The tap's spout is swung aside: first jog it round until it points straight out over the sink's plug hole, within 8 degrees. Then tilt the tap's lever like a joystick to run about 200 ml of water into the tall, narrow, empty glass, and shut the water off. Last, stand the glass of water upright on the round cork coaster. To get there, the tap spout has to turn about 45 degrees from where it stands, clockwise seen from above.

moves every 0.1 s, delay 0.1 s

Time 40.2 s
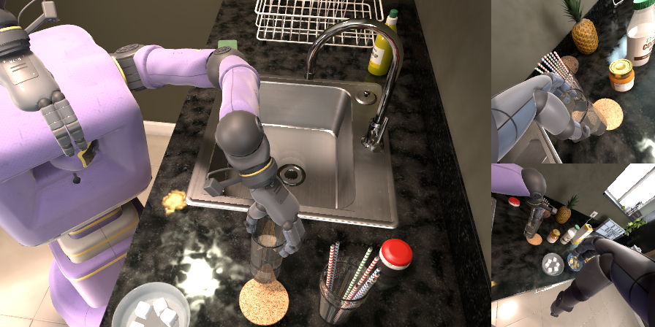C548 R428602363501600500559500419082t517489604i526592607m507592607e349590357 L507652343484599494414489550055t517495606i526424607m507424607e487626432

L496500481499503499500
L497499489499502499500
L498497496
hold
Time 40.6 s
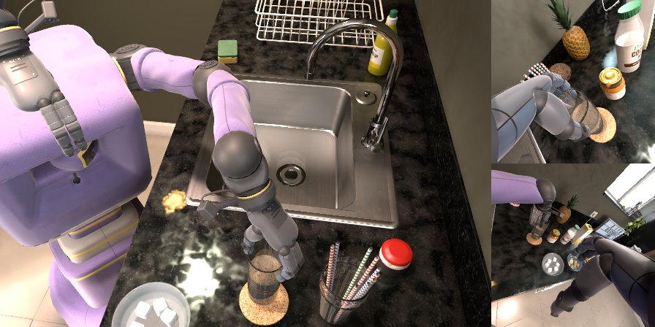C548 R428602363501600500559500419082t517489604i526592607m507592607e348590357 L505653332484599495417490555055t517495606i526424607m507424607e480628421

L498497502500500500500
hold
hold
hold
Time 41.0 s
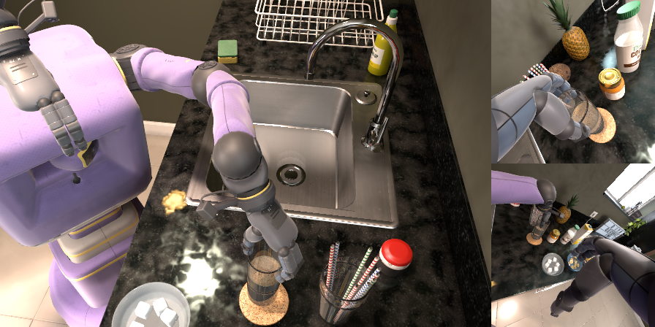C548 R428602363501600500559500419082t517489604i526592607m507592607e348590357 L505653332484599495417490555055t517495606i526424607m507424607e480628421

hold
L498497503
hold
hold
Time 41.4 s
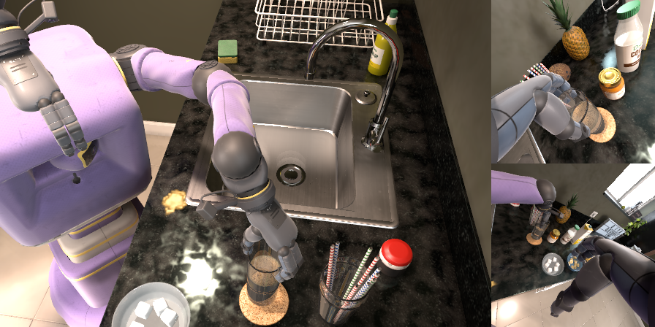C548 R428602363501600500559500419082t517489604i526592607m507592607e348590357 L505653333484599495417490555055t517495606i526424607m507424607e480628421

hold
L499500501
L498505501
L498510501
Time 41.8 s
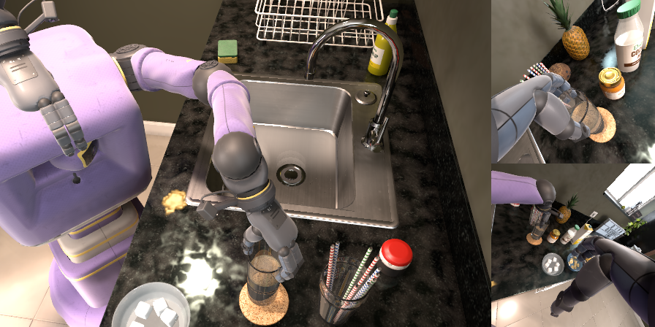C548 R428602363501600500559500419082t517489604i526592607m507592607e348590357 L505654333484599495417490555055t517495606i526424607m507424607e481628421

L499512501
L499510501e501505500
L498506501e500503500
L498501502e499501498
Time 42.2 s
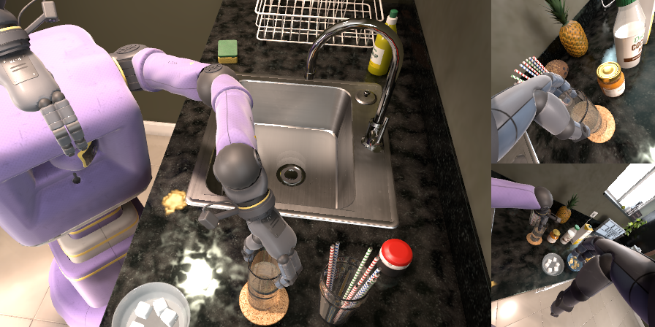C548 R428602363501600500559500419082t517489604i526592607m507592607e348590357 L505660333484599495417490555055t517495606i526424607m507424607e482631422

hold
hold
L498498501
hold
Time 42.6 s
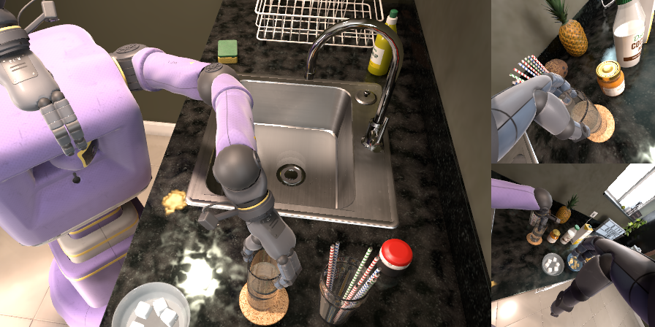C548 R428602363501600500559500419082t517489604i526592607m507592607e348590357 L505661333484599495417490555055t517495606i526424607m507424607e483631423

hold
L499498502
L499500502
hold
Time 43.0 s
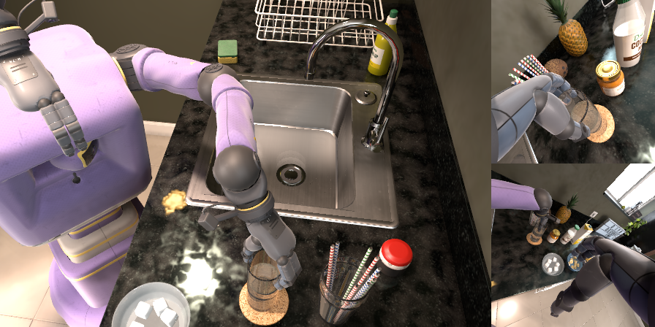C548 R428602363501600500559500419082t517489604i526592607m507592607e348590357 L505661333484599495417490555055t517495606i526424607m507424607e483631423

hold
hold
L498500501t500486500i500513499m500507500
Lt500499500i500499500m500499500
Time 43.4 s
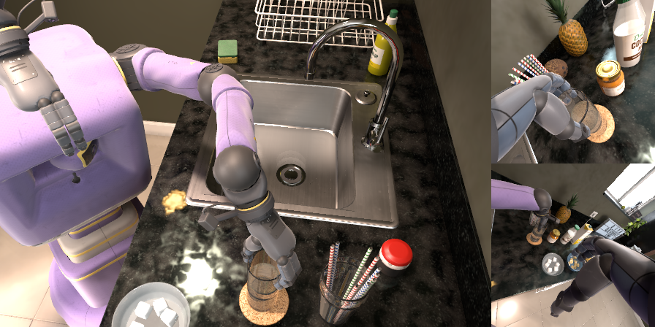C548 R428602363501600500559500419082t517489604i526592607m507592607e348590357 L505661333484599495417490555056t517495606i526424607m507424607e483631423

Lt500502500i500498500m500498500
L499500501t500504500i500496500m500496500
Lt500506500i500494500m500494500
Lt500506500i500494500
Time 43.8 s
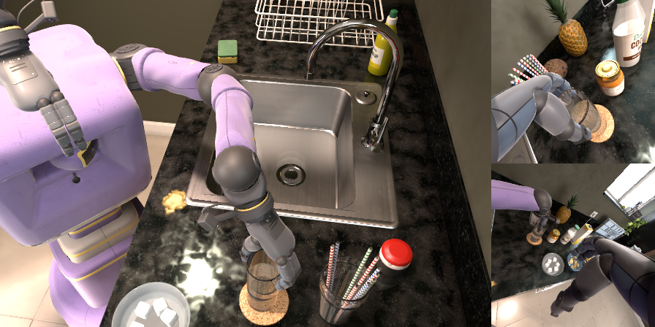C548 R428602363501600500559500419082t517489604i526592607m507592607e348590357 L505661333484599495417490555063t517499606i526420607m507420607e483631423

Lt500505500i500497500
hold
L499497501t500509497i500492500m500492500
L499493501t501509497
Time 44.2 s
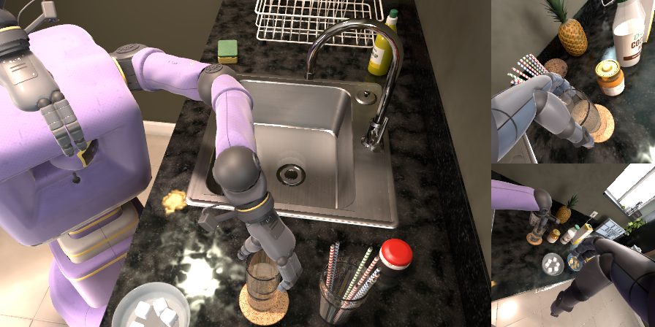C548 R428602363501600500559500419082t517489604i526592607m507592607e349590357 L505661333484599495417490555075t517507605i526416607m507416607e483631423

L498485501t500507498
L498475502t500501500
L496469505t500497501
L493468510
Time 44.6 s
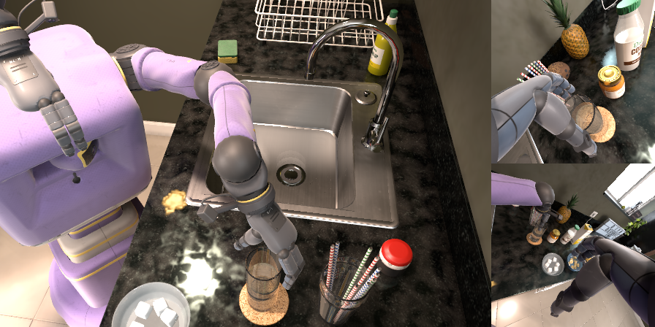C548 R428602363501600500559500419082t517489604i526592607m507592607e349590357 L505654333484599495417490555083t517514603i526409607m507409607e481629422

L490467517
L485467524
L483470526e506482521
L485475524e505486518
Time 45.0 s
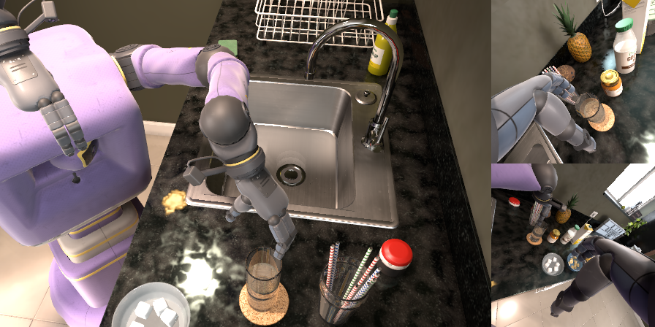C548 R428602363501600500559500419082t517489604i526592607m507592607e349590357 L500640341485599495417490555083t517511604i526409607m507409607e482622427

L489481518e503493512
L492488511e501497506
L495493506e499496502
Le499499500
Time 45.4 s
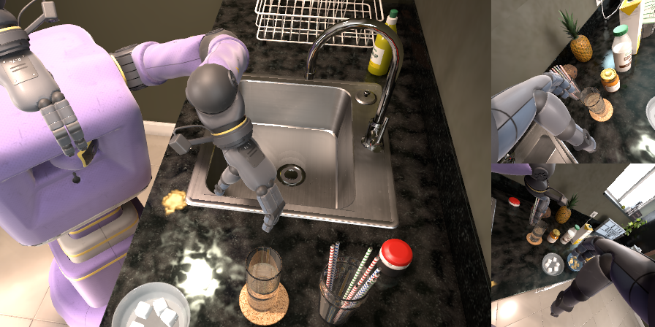C548 R428602363501600500559500419082t517489604i526592607m507592607e349590356 L496634348484599495417490555083t517511604i526409607m507409607e484617434

hold
hold
hold
hold
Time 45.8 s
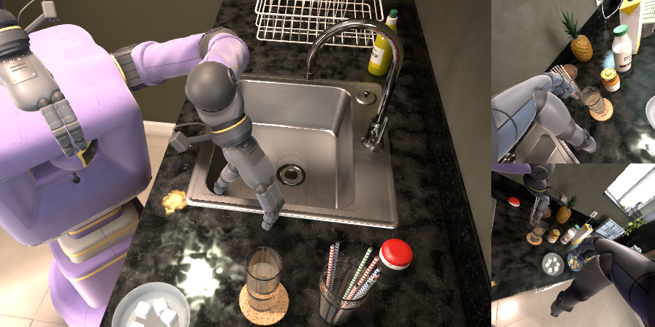C548 R428602363501600500559500419082t517489604i526592607m507592607e349590357 L496633348484599495417490555083t517511604i526409607m507409607e484617435

hold
hold
L498499500
hold
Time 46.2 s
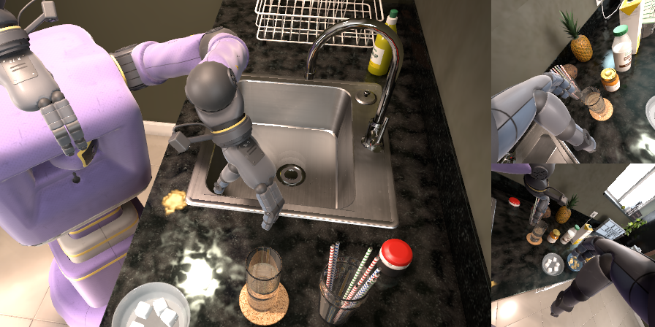C548 R428602363501600500559500419082t517489604i526592607m507592607e349590357 L496633348484599495417490555083t517511604i526409607m507409607e484617434

hold
L499498501
hold
hold
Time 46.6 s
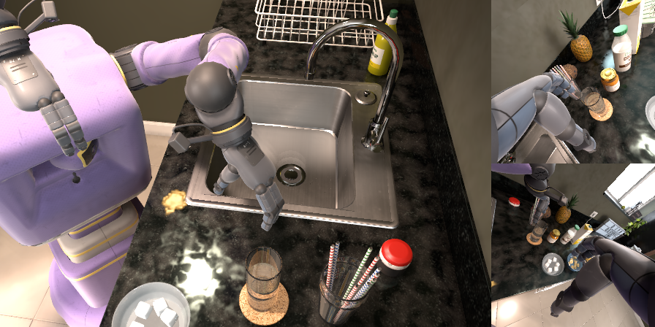C548 R428602363501600500559500419082t517489604i526592607m507592607e349590357 L496633348484599495417490555083t517511604i526409607m507409607e484617434

hold
hold
hold
hold
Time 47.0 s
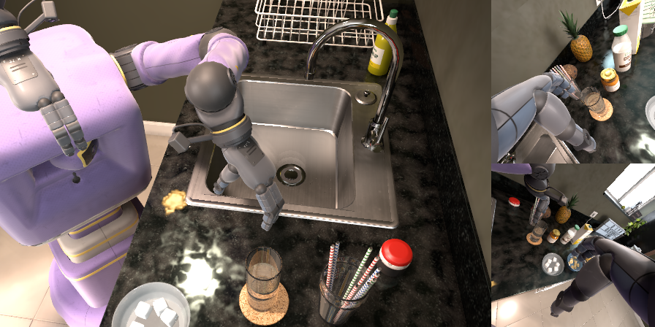C548 R428602363501600500559500419082t517489604i526592607m507592607e348590357 L496633348484599495417490555083t517511604i526409607m507409607e484617434

hold
hold
hold
hold
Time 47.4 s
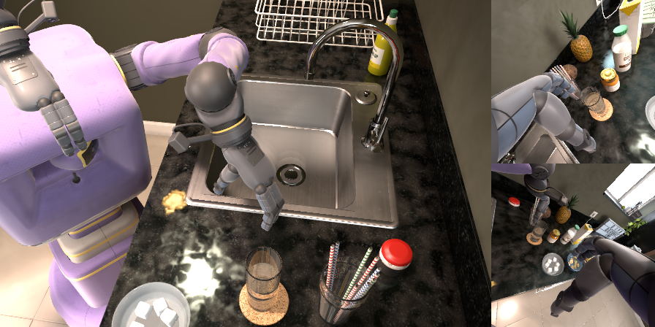C548 R428602363501600500559500419082t517489604i526592607m507592607e348590357 L496633348484599495417490555083t517511604i526409607m507409607e484617434

hold
hold
hold
hold
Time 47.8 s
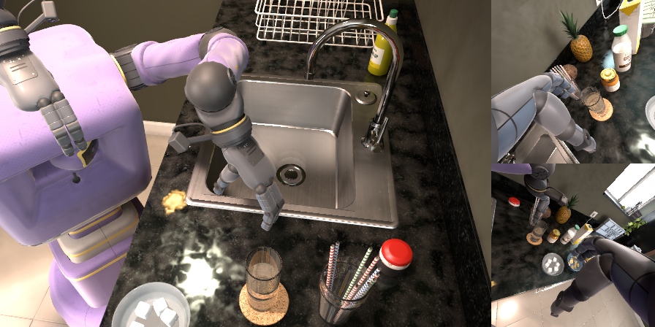C548 R428602363501600500559500419082t517489604i526592607m507592607e348590357 L496633348484599495417490555083t517511604i526409607m507409607e484617434

hold
hold
hold
hold
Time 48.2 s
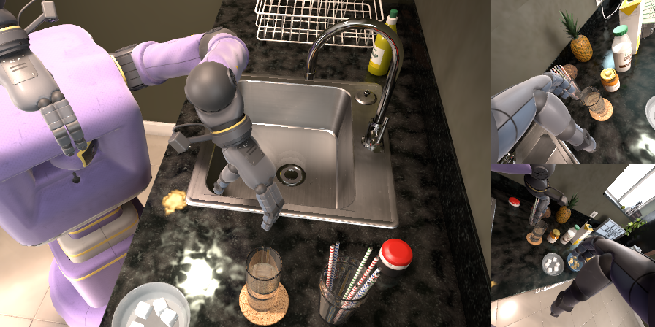C548 R428602363501600500559500419082t517489604i526592607m507592607e348590357 L496633348484599495417490555083t517511604i526409607m507409607e484617434

hold
hold
hold
hold
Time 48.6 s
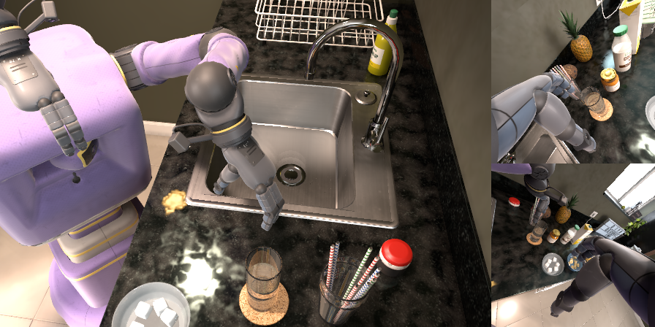C548 R428602363501600500559500419082t517489604i526592607m507592607e348590357 L496633348484599495417490555083t517511604i526409607m507409607e484617434

hold
hold
hold
hold
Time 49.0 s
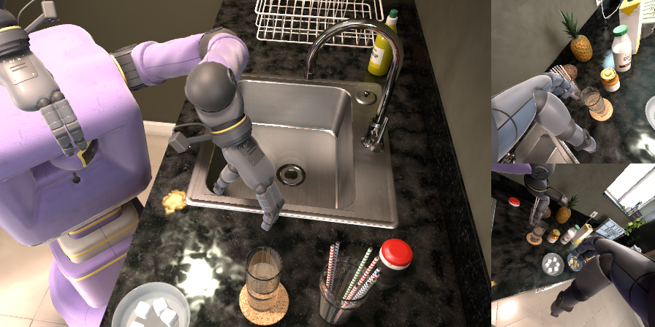C548 R428602363501600500559500419082t517489604i526592607m507592607e348590357 L496633348484599495417490555083t517511604i526409607m507409607e484617434

hold
hold
hold
hold
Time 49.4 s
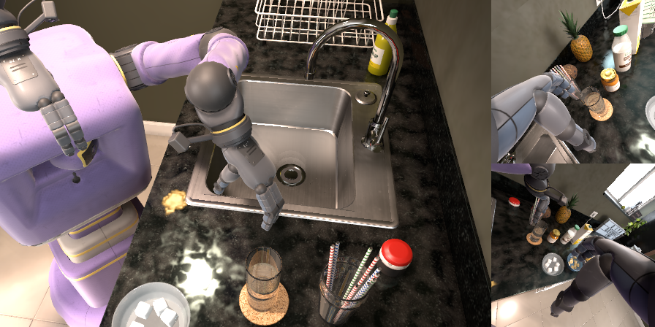C548 R428602363501600500559500419082t517489604i526592607m507592607e348590357 L496633348484599495417490555083t517511604i526409607m507409607e484617434

done
